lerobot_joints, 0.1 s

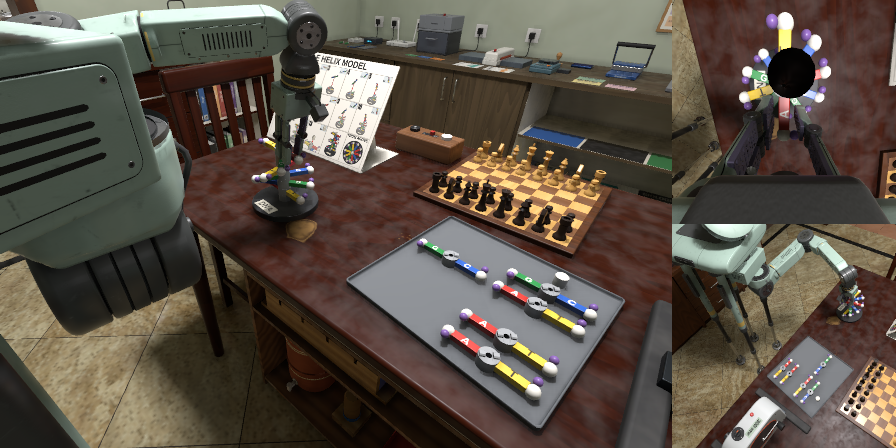R joints -70 106 82 109 86 97 69, 693 166 154, 8 24 -97, 95 -32 0, 26. Torso joints 605. Base. Camera 107 -290 461, 72 42 -56, 51 -86 1
{"j1.pos": -70.2, "j2.pos": 106.0, "j3.pos": 82.0, "j4.pos": 108.8, "j5.pos": 86.1, "j6.pos": 97.2, "j7.pos": 69.5, "grip.pos": 22, "t1.pos": 605.2, "forward.pos": 0.0, "left.pos": 0.0, "turn_left.pos": 0.0}

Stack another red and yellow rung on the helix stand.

{"j1.pos": -70.0, "j2.pos": 106.7, "j3.pos": 81.2, "j4.pos": 108.7, "j5.pos": 85.2, "j6.pos": 97.8, "j7.pos": 69.3, "grip.pos": 22, "t1.pos": 605.2, "forward.pos": -0.2, "left.pos": 0.1, "turn_left.pos": 0.0}
